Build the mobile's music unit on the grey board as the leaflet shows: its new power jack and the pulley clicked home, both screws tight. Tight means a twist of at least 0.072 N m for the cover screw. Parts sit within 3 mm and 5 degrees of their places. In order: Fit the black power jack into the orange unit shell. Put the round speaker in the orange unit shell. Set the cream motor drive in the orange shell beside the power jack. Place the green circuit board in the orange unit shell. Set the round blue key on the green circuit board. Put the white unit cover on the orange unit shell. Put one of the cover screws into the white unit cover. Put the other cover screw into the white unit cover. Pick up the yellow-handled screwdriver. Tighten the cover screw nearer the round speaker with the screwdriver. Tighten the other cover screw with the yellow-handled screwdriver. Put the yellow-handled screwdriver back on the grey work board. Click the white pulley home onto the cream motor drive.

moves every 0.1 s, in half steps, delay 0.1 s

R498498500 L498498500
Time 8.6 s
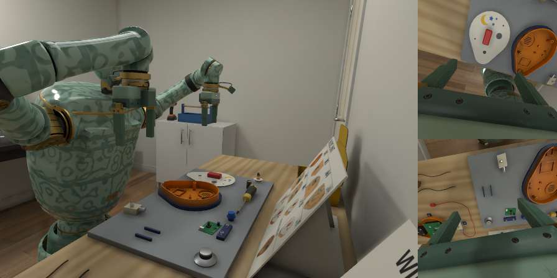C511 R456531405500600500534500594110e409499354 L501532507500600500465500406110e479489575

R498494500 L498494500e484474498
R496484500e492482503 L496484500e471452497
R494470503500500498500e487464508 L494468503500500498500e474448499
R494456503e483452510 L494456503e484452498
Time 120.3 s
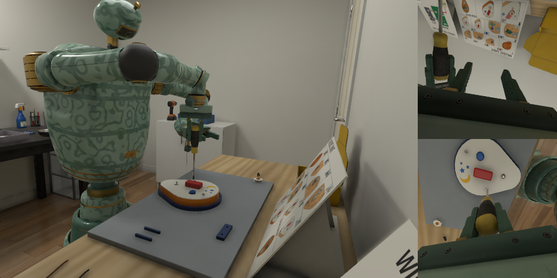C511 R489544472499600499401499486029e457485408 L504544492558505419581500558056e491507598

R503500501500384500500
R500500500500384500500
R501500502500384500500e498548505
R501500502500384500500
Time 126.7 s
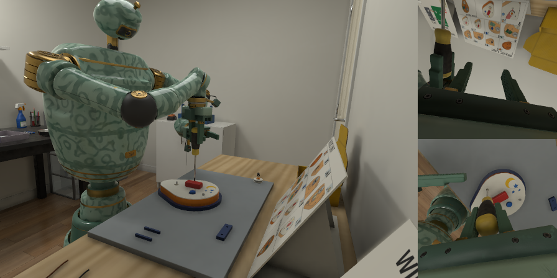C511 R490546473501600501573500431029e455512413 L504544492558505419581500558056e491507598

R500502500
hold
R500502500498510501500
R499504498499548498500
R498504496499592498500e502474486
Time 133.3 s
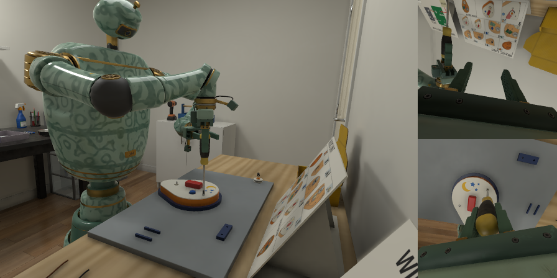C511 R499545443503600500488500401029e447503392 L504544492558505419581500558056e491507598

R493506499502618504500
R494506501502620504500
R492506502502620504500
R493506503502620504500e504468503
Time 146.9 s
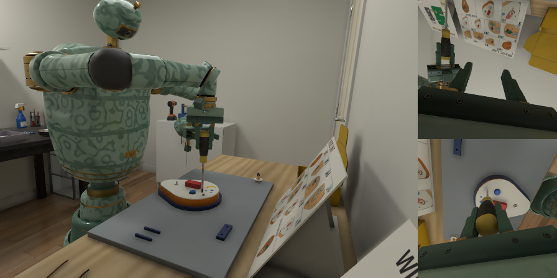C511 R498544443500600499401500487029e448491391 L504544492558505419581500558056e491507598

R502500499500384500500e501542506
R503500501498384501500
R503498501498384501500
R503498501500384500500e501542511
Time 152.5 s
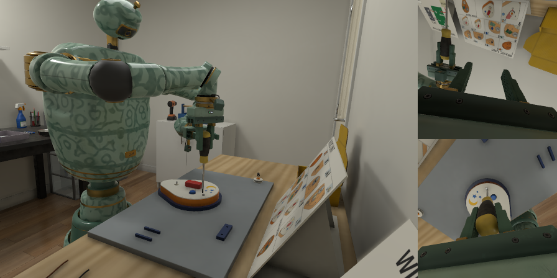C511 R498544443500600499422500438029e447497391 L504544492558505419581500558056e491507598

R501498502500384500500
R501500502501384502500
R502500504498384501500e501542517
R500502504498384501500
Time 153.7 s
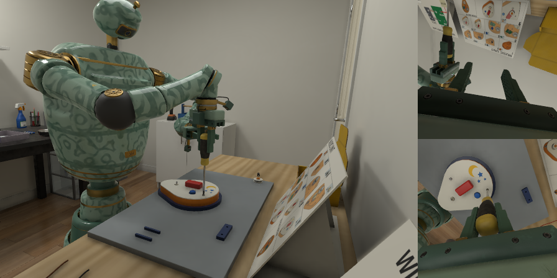C511 R499545443501600500572500431029e447511396 L504544492558505419581500558056e491507598

R497504499500548500500
R496504497502592499500
R496504497500614500500
R496504497500618500500
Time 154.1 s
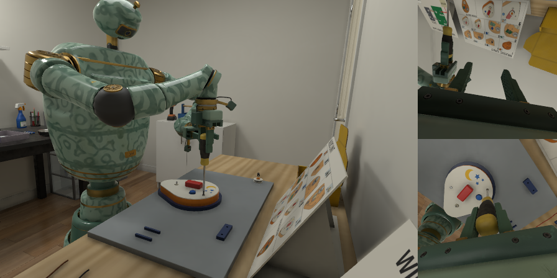C511 R499545443502600500546499411029e447508394 L504544492558505419581500558056e491507598

R495504498501620502500e501466488
R495504498501620502500
R493504499501618502500
R494504501501618502500
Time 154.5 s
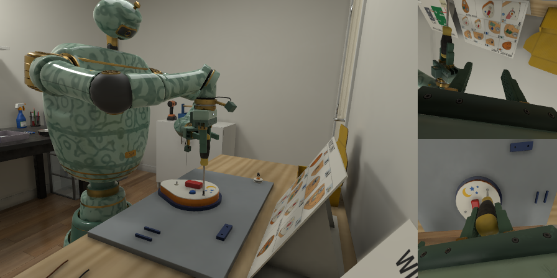C511 R499545443502600499462500407029e447501391 L504544492558505419581500558056e491507598

R494504501501618502500
R494504501502620504500
R495504503502618504500
R493504503502618504500e503468505
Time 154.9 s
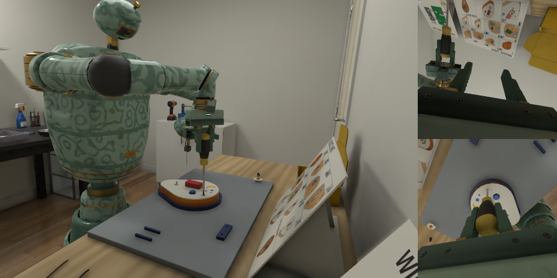C511 R498545443502600499405502468029e447492390 L504544492558505419581500558056e491507598

R494504505502618504500
R494504505504618503500
R495504504504618503500
R496504506504618503500
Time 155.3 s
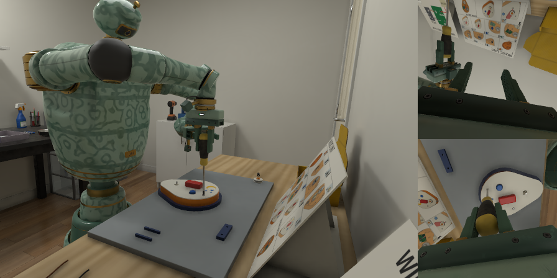C511 R498545443501600498414502551029e447484391 L504544492558505419581500558056e491507598

R496504506504618503500
R498504505503618501500
R498504505504618500500
R500504504504620500500
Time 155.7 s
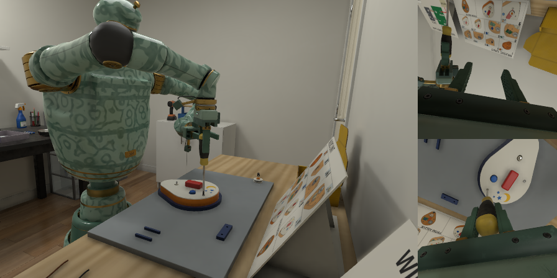C511 R498545444501600498482502598029e448476394 L504544492558505419581500558056e491507598

R500504504504618500500
R501502502504610500500
R499494503503570501500
R499488503503520501500
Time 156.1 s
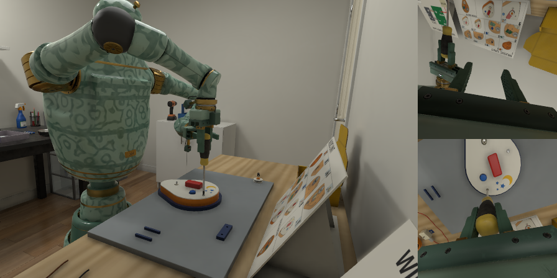C511 R498545444501600499562500579029e448468397 L504544492558505419581500558056e491507598

R496486502501458502500
R496492500501410502500
R497498499500388500500
R498500496500384500500
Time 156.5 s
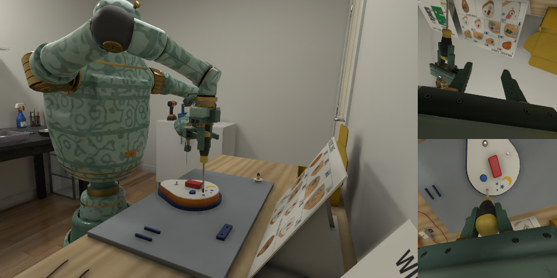C511 R498544444499600500543500590029e447470396 L504544492558505419581500558056e491507598

R496500497498384501500
R496500497498384501500
R497500499500384500500
R499498498500384500500
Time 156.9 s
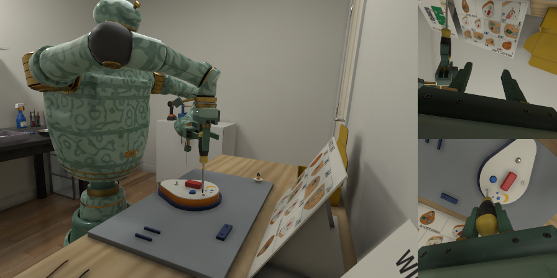C511 R497544444499600499460500592029e447478393 L504544492558505419581500558056e491507598

R501498497498384501500
R501500497498384501500
R501500497498384501500
R501500497500384500500
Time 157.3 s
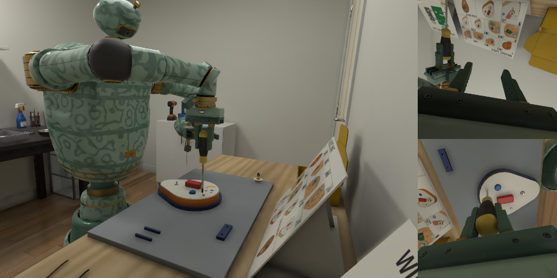C511 R497544443500600499408500539029e447486391 L504544492558505419581500558056e491507598

R502500499500384500500
R502500499500384500500
R502498499498384501500
R503498501498384501500e501542506
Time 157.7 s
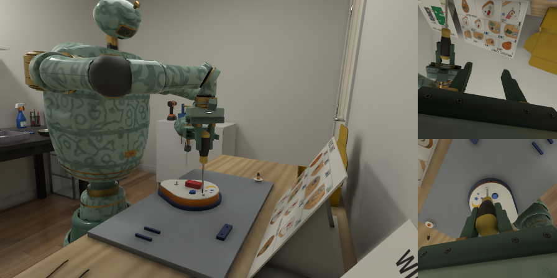C511 R498544443500600499410500456029e447494391 L504544492558505419581500558056e491507598

R501500502500384500500
R501500502500386500500
R501498502500384500500
R502500504498384501500
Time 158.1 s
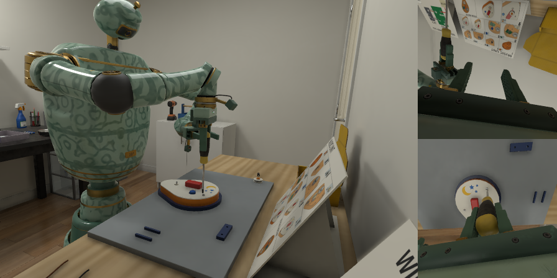C511 R498544443501600499475500403029e447503392 L504544492558505419581500558056e491507598

R502502504498384501500e500544520
R502504504500392500500
R499508503500432500500
R498512501500474500500
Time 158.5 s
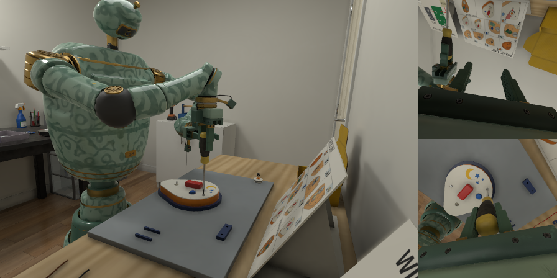C511 R499544443501600500564500423029e447511396 L504544492558505419581500558056e491507598

R498508501
hold
hold
hold
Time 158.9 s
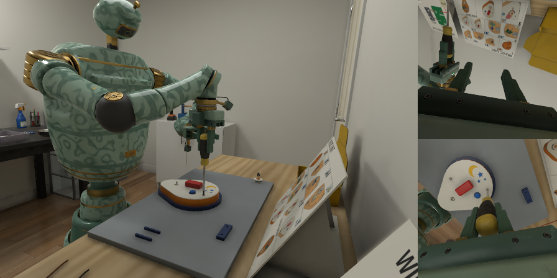C511 R499546443501600500572499431029e447513397 L504544492558505419581500558056e491507598

R499504498500548500500
R498504496500596500500
R497504495500616500500e499470483
R496504497500618500500
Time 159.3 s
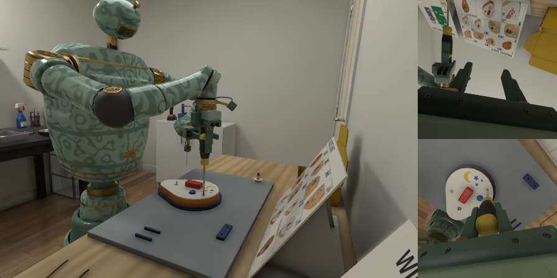C511 R499546443502600500536500407029e447510395 L504544492558505419581500558056e491507598

R496504497501620502500
R495504498501620502500
R495504498501618502500
R496504500501618502500
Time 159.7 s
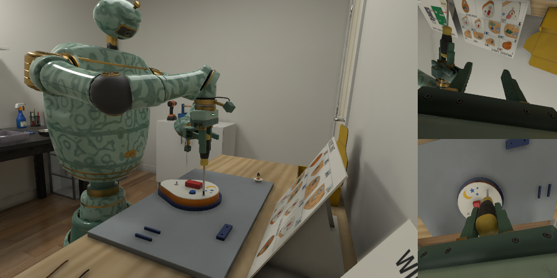C511 R499546443502600500462501407029e447503392 L504544492558505419581500558056e491507598

R494504501501618502500e504466498
R500500500500500500500
hold
hold
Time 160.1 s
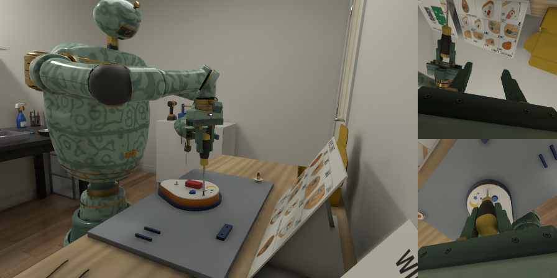C511 R499546443502600499426501432029e447498391 L504544492558505419581500558056e491507598

hold
hold
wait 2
R500502500500502500500
R498502501500518500500
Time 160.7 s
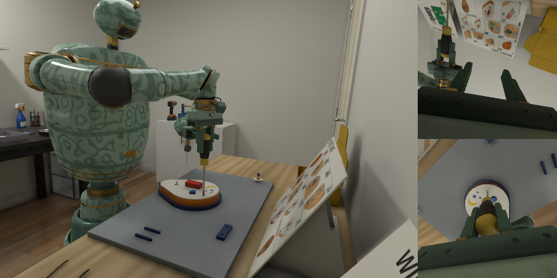C511 R499546443502600499427501431029e447499391 L504544492558505419581500558056e491507598

R498502501500534500500
R498502501502540499500
R498502501502538499500
R498502501500526500500
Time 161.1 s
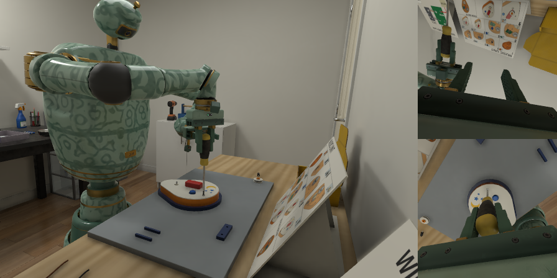C511 R498546443502600499414501450029e447497391 L504544492558505419581500558056e491507598

hold
hold
hold
R500502500500490500500
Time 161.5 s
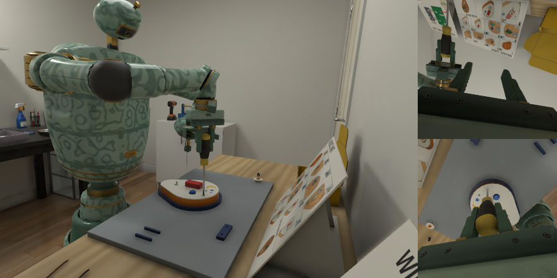C511 R498546443502600499410501456029e447495391 L504544492558505419581500558056e491507598

R500502500500480500500
R500500500500484500500
R500494500
R500490500
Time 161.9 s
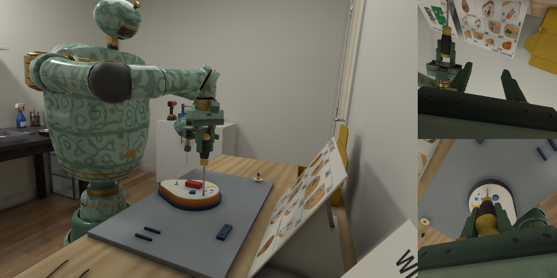C511 R498546443502600499415501448029e447496391 L504544492558505419581500558056e491507598

R498484501500498500500
R498478501500492500500
R502470504500482500500
R511466519500460500500
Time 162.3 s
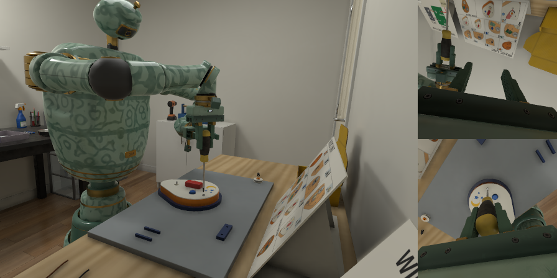C511 R498542443502600499417501444029e447494391 L504544492558505419581500558056e491507598

R524464537500438500500
R533476551501420502500
R536490558498410501500
R534496559498406501500
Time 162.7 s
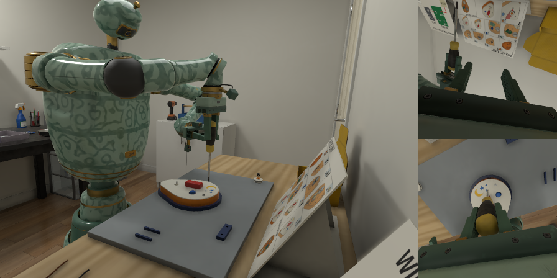C511 R504536451501600500453501412029e452493398 L504544492558505419581500558056e491507598

R534496559500404500500
R537496560500404500500
R537498560499410498500
R536498558499422498500 L504498494
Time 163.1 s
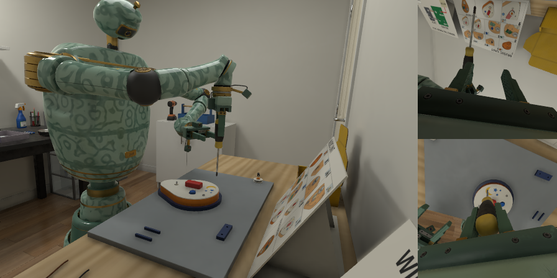C511 R511535462500600500513500401029e458498414 L504544492558505419581500558056e491507598

R533498551499438498500 L508496485
R524498537499462498500 L518494472
R515498524499480498500e502492532 L527492463
R508498512e501490513 L530492455
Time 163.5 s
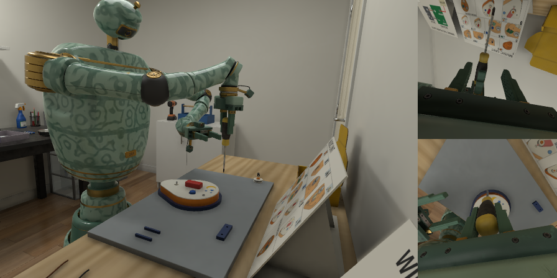C511 R517535473500600500557500418029e461499430 L507543488558505419581500558056e493507595

R502498504499498498500 L532492454
L533496453
L532496454
L527498459
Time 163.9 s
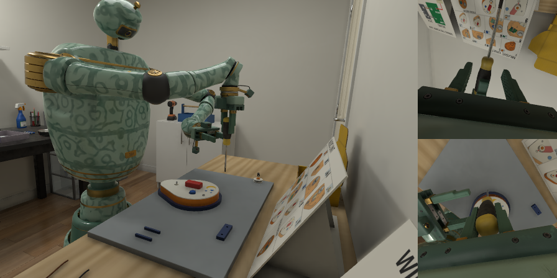C511 R518535474501600499559499419029e462498432 L515542478558505419581500558056e499508587

L523500465e519498465
L518502476e514496474
L511500486
L504500494
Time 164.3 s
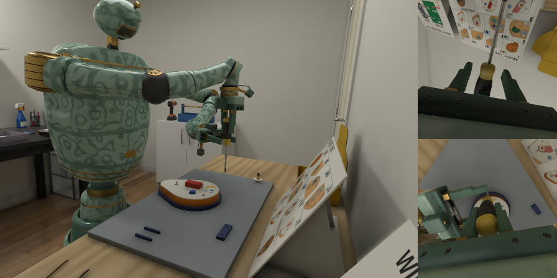C511 R518535474501600499559499419029e462498432 L519542471558505419581500558056e503508580

L499498498500500500460
L498500501500500500460
L498500501500500500460
L500500500500500500473
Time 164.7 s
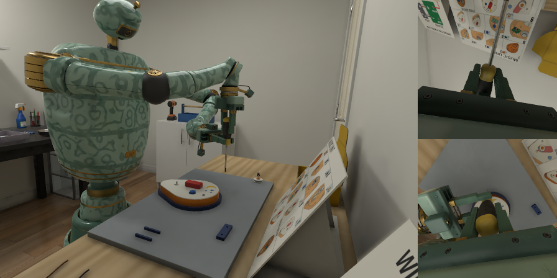C511 R518535474501600500559499419029e462498432 L520542471558505419581500558026e503508579

hold
hold
R497498499500500500527
hold
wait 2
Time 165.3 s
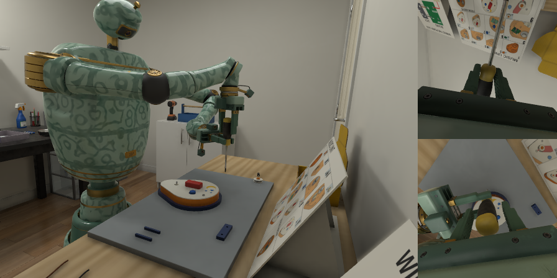C511 R518535474501600500558499419054e462498432 L520542471558505419581500558026e503508579

R492498497
R481496487
R461498468
R435498446
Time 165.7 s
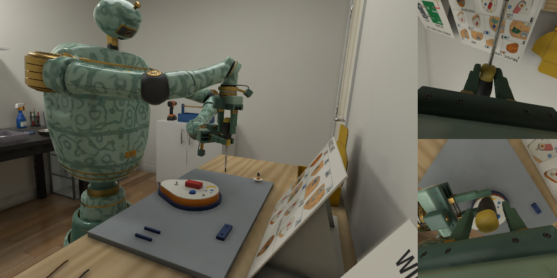C511 R516535473501600499559499419056e461498429 L520542471558505419581500558026e503508579

R421504426
R420512414501502502500
R425518407 L503502496500496504500
R433522403500504504500 L514510491499488512500
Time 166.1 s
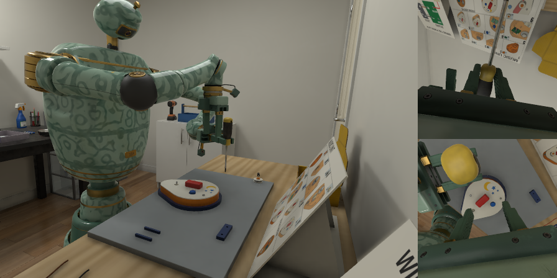C511 R502536459502600500558498419056e455501406 L520542471558505419582500558026e503508579

R435526400500506504500 L525520484497474526500
R437528399501508502500e427528415 L535532477496458544500
R437528399501508502500e420530423 L539536475495448555500
R437528399499506503500e414526430 L536538479494442562500
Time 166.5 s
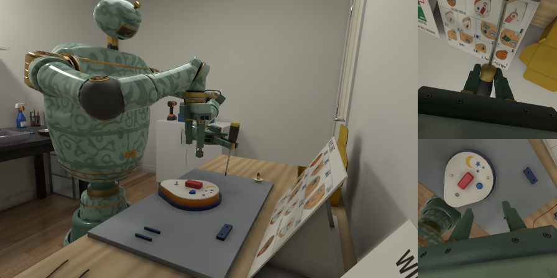C511 R489541438502600500555499416056e441506386 L525547467569516430568516571026e505513572

R438528401499506503500e410522436 L530538484493438565500
R438528401499508503500e404522441 L525538486494438567500e501534418
R441534402 L520536486496440566500e499524419
R443546405501506502500 L517534485496440566500e497516418
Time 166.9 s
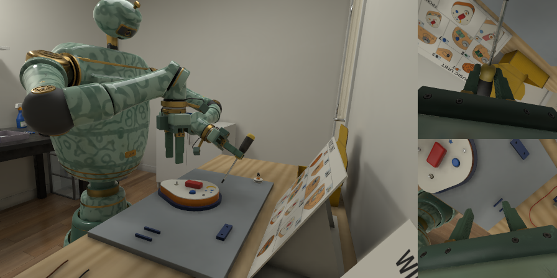C511 R476547417501600500551499414056e422512372 L532555463578549461519541589026e506521555

R454560425 L515538484494438567500e496510420
R471572452498504501500 L510538484493438565500e495502423
R487568477 L508540485495440564500
R495548494 L507542486493440565500
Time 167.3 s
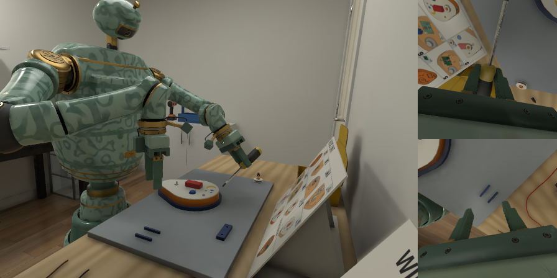C511 R467560401501600500548500412056e404520367 L536563460556582489459539582026e505524538

R498526501 L504550485492440563500
R498510501 L501558484494442562500
R500502500500500500500 L500570487494454549500
L501584493497474526500
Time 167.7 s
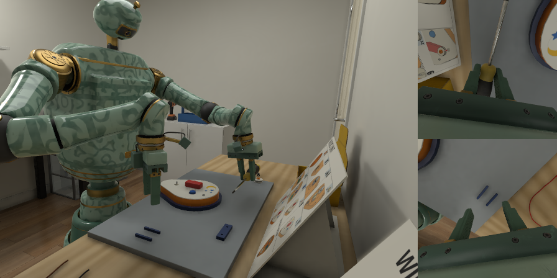C511 R466567400500600500547500412056e402525368 L537574456513599501415511552026e502522523

L502580499500490509500
L501552502
L501526502
L501512502
